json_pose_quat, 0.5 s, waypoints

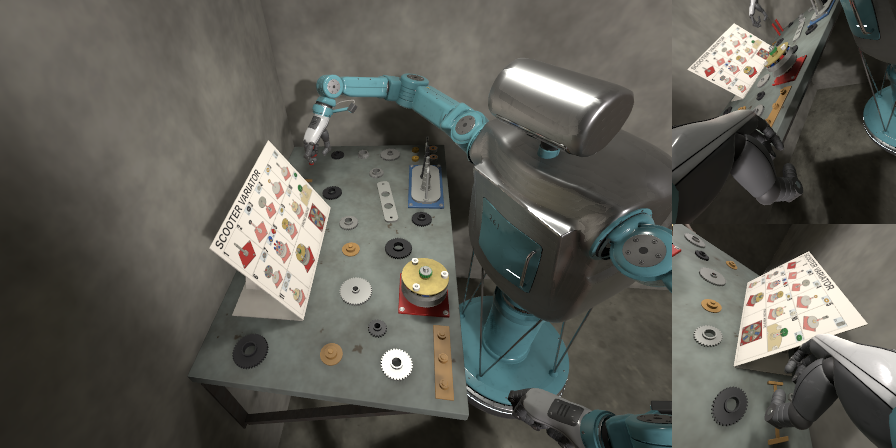R 477 -500 145, 0 1 -100, 88 47 0, 17, tips 16 25 106, 17 70 108, 6 43 75. L 373 350 44, 0 0 -100, -42 91 0, 14, tips 17 -27 106, 17 -68 108, 6 -44 74. Base. Camera 692 438 757, -18 -71 -69, -93 35 -12
{"right": {"position": [0.477, -0.500, 0.145], "rotation": [0.004, -0.515, -0.857, -0.003], "gripper": 0.017, "thumb": [0.016, 0.025, 0.106], "index": [0.017, 0.070, 0.108], "middle": [0.006, 0.043, 0.075]}, "left": {"position": [0.373, 0.350, 0.044], "rotation": [0.001, -0.217, 0.976, 0.000], "gripper": 0.014, "thumb": [0.017, -0.027, 0.106], "index": [0.017, -0.068, 0.108], "middle": [0.006, -0.044, 0.074]}, "base": [0.000, 0.000, 0.000]}

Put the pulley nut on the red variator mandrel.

{"right": {"position": [0.557, -0.565, 0.083], "rotation": [0.001, -0.520, -0.854, 0.001], "thumb": [0.016, 0.024, 0.106], "middle": [0.006, 0.044, 0.075]}, "left": {"gripper": 0.015, "thumb": [0.017, -0.026, 0.107], "index": [0.017, -0.068, 0.107]}}
